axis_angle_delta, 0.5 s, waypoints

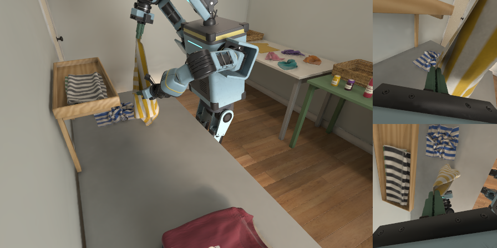R 410 -37 1349, 31 -1 -95, -88 -39 -28, 2. L 454 7 1057, 45 -81 -36, -87 -49 -1, 2. Base. Camera 715 1145 1611, -36 -75 -56, -90 44 0

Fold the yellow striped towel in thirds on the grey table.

right position: -0.6 -0.4 0.3; rotation: -0.32 0.01 0.95 21.3; gripper: 0.0
left position: -0.4 2.3 1.1; rotation: 0.39 0.21 -0.90 7.0; gripper: 0.2
base: 0.0 0.0 0.0
